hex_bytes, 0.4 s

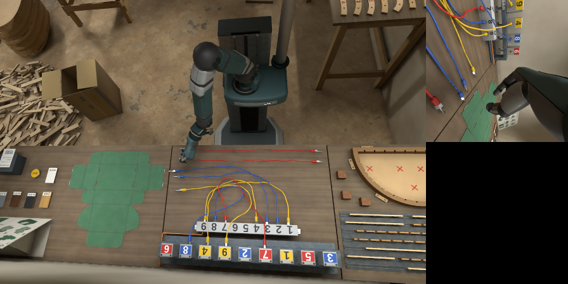R -328 1235 432, -70 71 -3, -3 -7 -100, 12, tips 15 28 124, 16 66 126, 6 43 74. Base. Camera 1388, -13 92 37, 99 14 0

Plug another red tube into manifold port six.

800800800800800800E178008008008008008008008008006408007E8
